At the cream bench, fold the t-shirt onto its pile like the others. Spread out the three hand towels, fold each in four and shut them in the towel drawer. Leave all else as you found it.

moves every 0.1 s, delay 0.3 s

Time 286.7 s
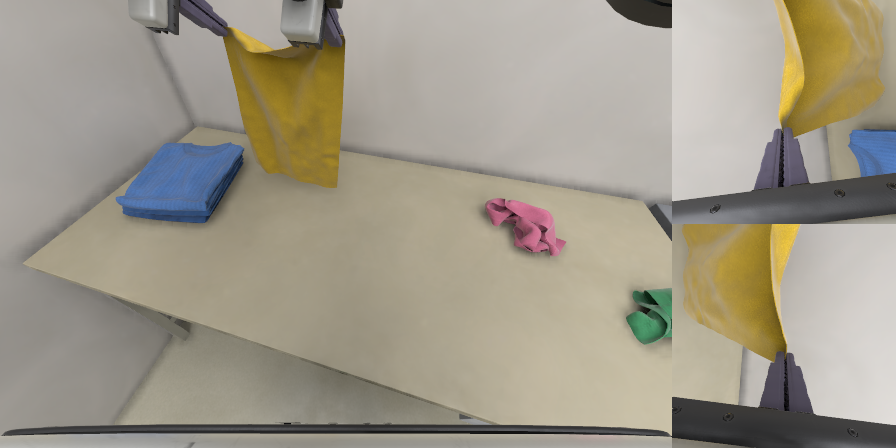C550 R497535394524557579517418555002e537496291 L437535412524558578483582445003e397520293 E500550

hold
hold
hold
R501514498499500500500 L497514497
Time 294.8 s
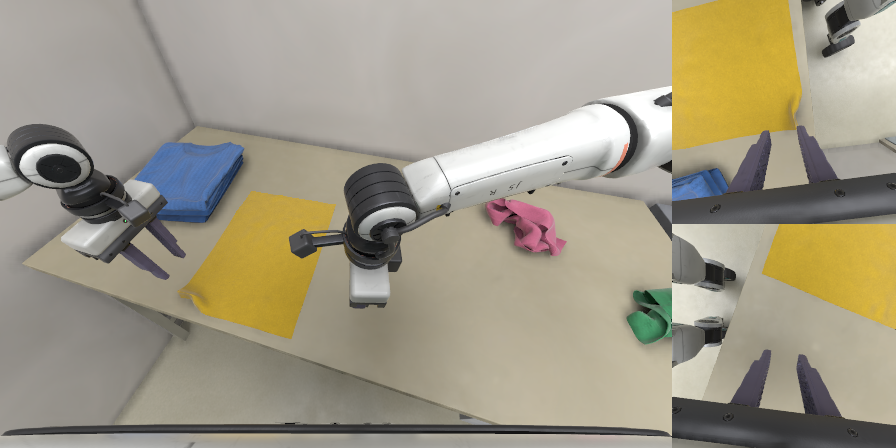C550 R515611305500600509498491600039e588526299 L414611319501600501472501404040e366537260 E500550

R538497512501490496500 L505495506
R538497512501490496500 L505495506
R539497512501490496500 L505495506
R539498512501489496500 L505495505
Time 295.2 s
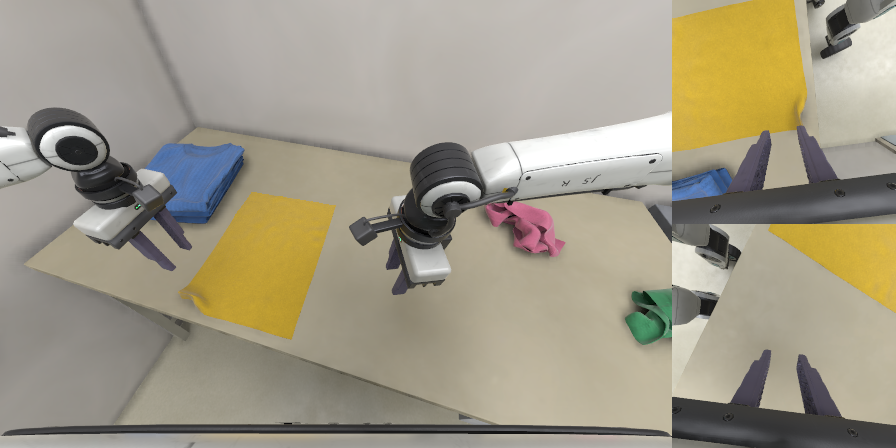C550 R532611311502599510483490598039e602526291 L416610322500600501472501404040e368537264 E500550

R538497512501489496500 L505494506
R538497512501490496500e519498478 L505495506
R539498512501490496500e518499477 L505496505e503497508
R539498512501490496500e517502478 L505495505499500500500
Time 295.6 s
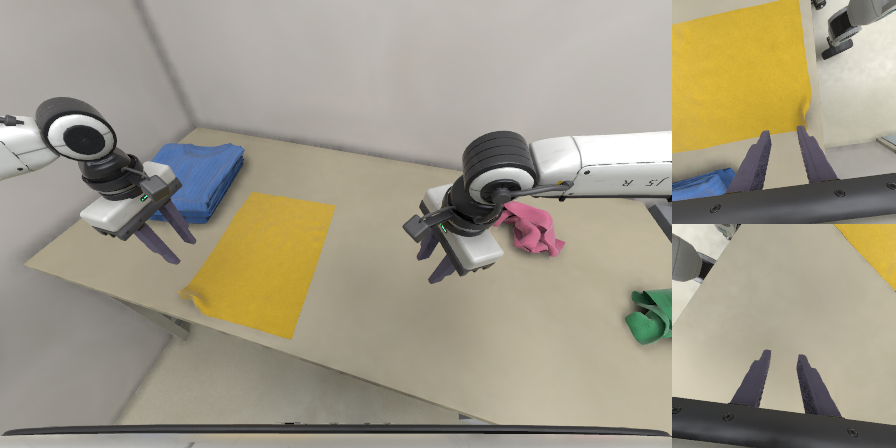C550 R547610316505599512468490594039e614526281 L418608324500600500472500404040e370536267 E500550

R539498511501490496500e516502478 L505495505
R539498511501489496500 L504497505
R539498511501489496500 L504496505
R540498511501490496500 L504496504
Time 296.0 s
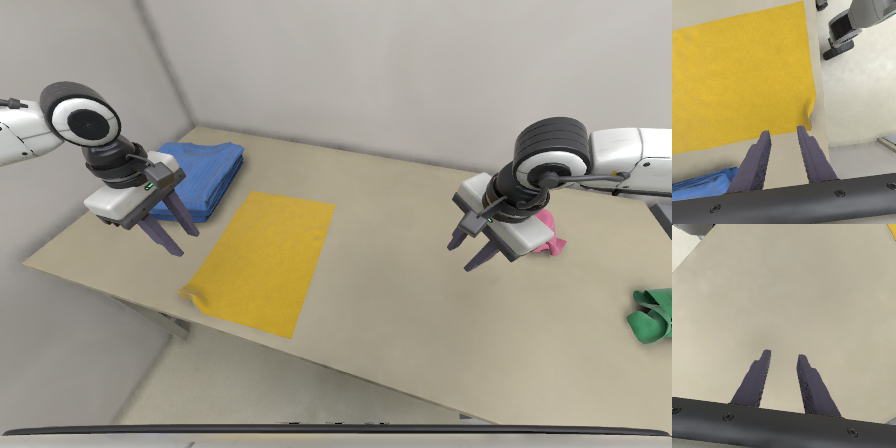C550 R564608321508599515454491588039e622526271 L420605327500600500472500404040e371534270 E500550

R540498512501490496500 L504497504
R539499511501489496500 L504497504
R539499511502489496500 L504497504
R540499511502490496500 L504497503
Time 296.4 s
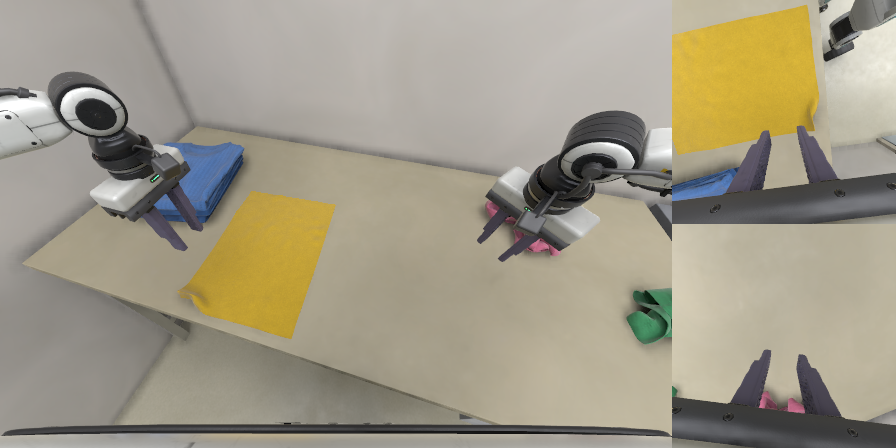C550 R584607327511598518438493578039e627528261 L422603329500600500472500404040e373533272 E500550

R540499511501490496500 L504498503
R540499511501490496500 L503498503
R540499510501490496500 L503498503
R541499510501489496500 L503499502
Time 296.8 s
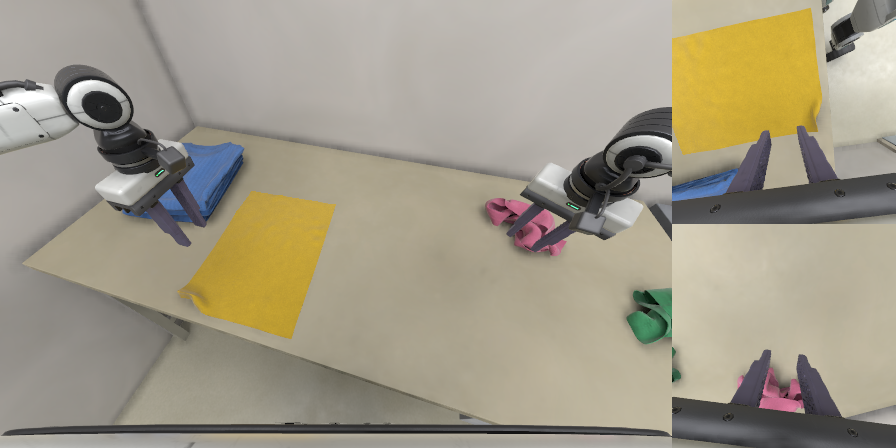C550 R602606332513597522426495567039e631531253 L424602330500600500472500404040e374533274 E500550

R541499510501489496500e502500491 L503499502
R541500510501490496500e502500493
R531500508501492497500e501500495 L502500501
R514500503
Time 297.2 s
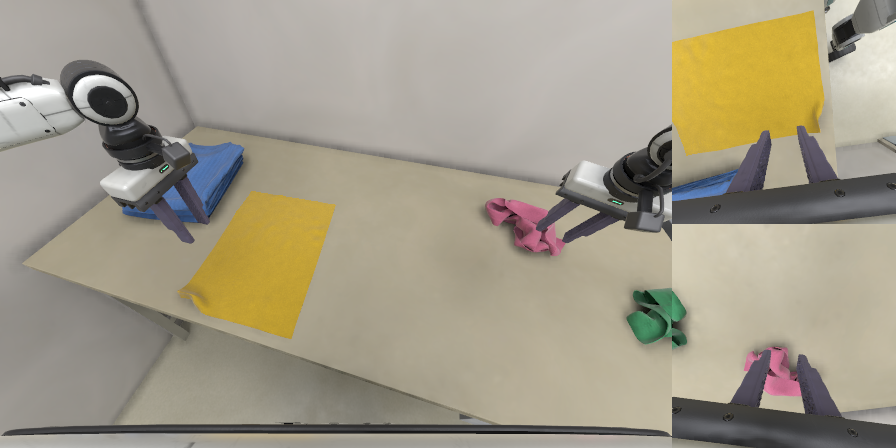C550 R620606337514596525415498553039e632532248 L425601331500600500472500404040e375533275 E500550

hold
L499500500
hold
hold
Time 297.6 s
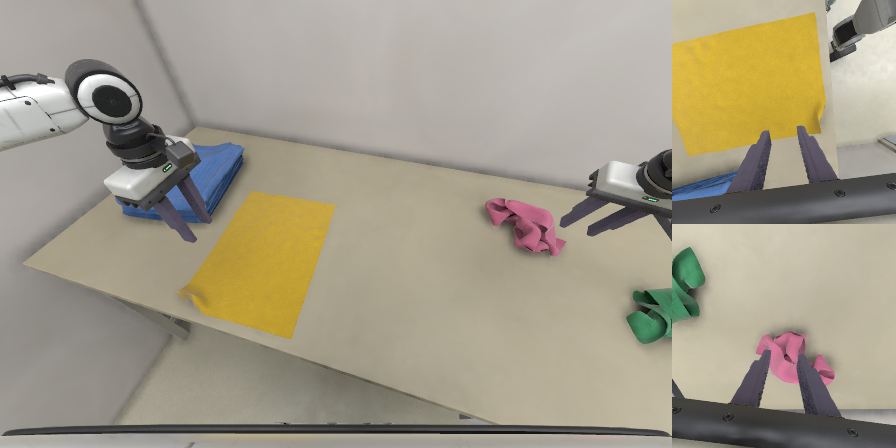C550 R628606339514595527412500547039e633532247 L426601332500600500472500404040e376533276 E500550

R506501503500508501500
R513501506501515502500
R515502506501517502500
R514503505501518502500
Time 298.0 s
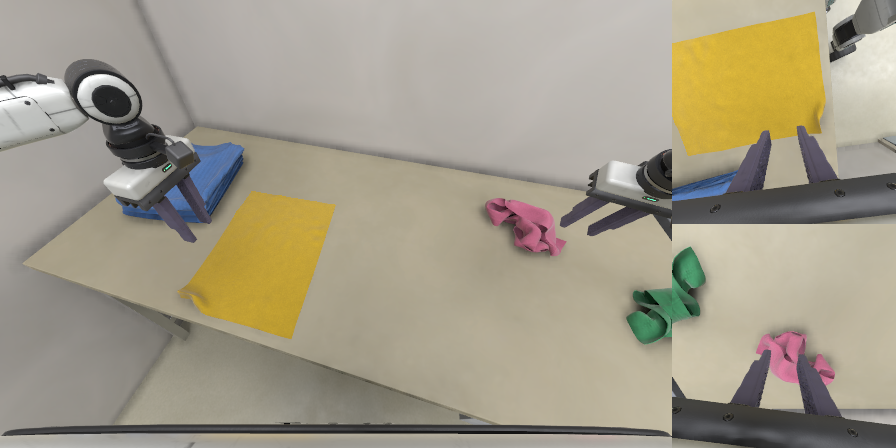C550 R629606339515595527413500549039e632532248 L426601332500600500472500404040e376533276 E500550

R513504506501518501500
R513505506501518501500
R513506506501518502500
R513507505501518502500
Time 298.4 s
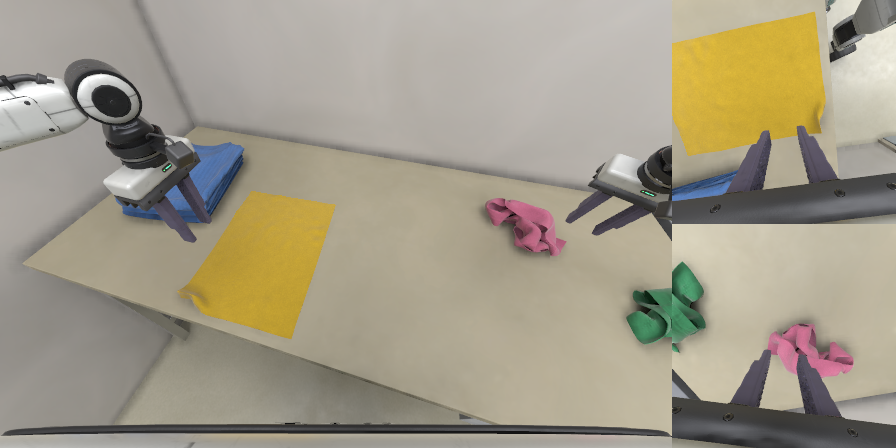C550 R635607341519595524429497570039e631531252 L426601332500600500472500404040e376533276 E500550

R512507505500517502500
R511508505501517502500
R510509505501518501500
R510509505501518501500
